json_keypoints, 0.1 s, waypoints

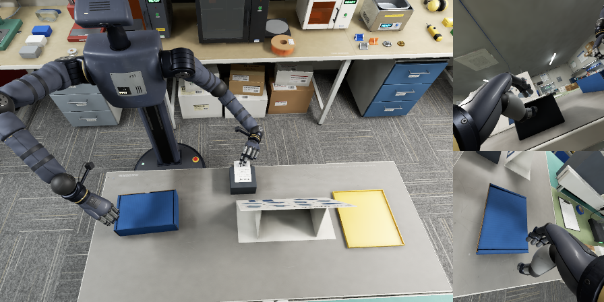R 571 -111 161, -7 -12 -99, 46 87 -14, 54, tips 15 12 124, 21 81 126, 4 81 125, -13 82 121, -28 84 109. L 354 459 78, 81 -45 -37, -40 3 -91, 29, tips 15 -25 125, 23 -68 126, 6 -69 125, -9 -40 66, -21 -39 59. Base. Camera 1018 316 1186, -55 6 -83, 10 99 0
{"right": {"points": [578.6, -96.6, 279.6, 553.4, -143.4, 165.8, 587.8, -78.6, 155.6], "thumb": [15.1, 12.1, 124.4], "index": [21.3, 81.2, 125.5], "middle": [3.8, 81.1, 124.9], "ring": [-12.6, 81.9, 121.4], "little": [-27.8, 84.0, 109.4]}, "left": {"points": [256.2, 513.5, 122.4, 343.8, 460.1, 55.5, 363.4, 458.7, 99.9], "thumb": [14.9, -24.9, 124.8], "index": [23.4, -68.4, 125.6], "middle": [6.3, -68.5, 125.2], "ring": [-9.5, -39.6, 66.2], "little": [-21.4, -39.0, 59.1]}, "base": [0.0, 0.0, 0.000]}

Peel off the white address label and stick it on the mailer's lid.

{"right": {"points": [578.2, -97.8, 279.8, 553.4, -143.4, 165.4, 587.7, -78.5, 156.1], "thumb": [14.9, 12.1, 124.4], "index": [21.3, 80.8, 125.6], "middle": [3.9, 80.3, 124.9], "ring": [-12.5, 81.7, 121.4], "little": [-27.7, 84.0, 109.4]}, "left": {"points": [256.5, 513.2, 122.5, 344.6, 460.6, 55.7, 364.2, 459.4, 100.0], "thumb": [14.9, -25.0, 124.8], "index": [23.2, -68.1, 125.7], "middle": [6.3, -69.0, 125.5], "ring": [-9.5, -39.6, 66.3], "little": [-21.3, -39.0, 59.1]}, "base": [0.0, 0.0, 0.001]}
